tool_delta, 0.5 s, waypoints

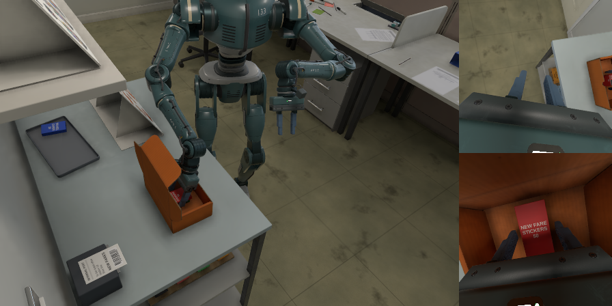R -124 947 750, -29 94 -19, -54 0 84, 74. L 250 749 897, 9 85 -52, -98 -1 -18, 35. Base. Camera 983, 5 70 72, 100 -7 0

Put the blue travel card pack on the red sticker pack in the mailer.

R507502457499500501504 L500500501
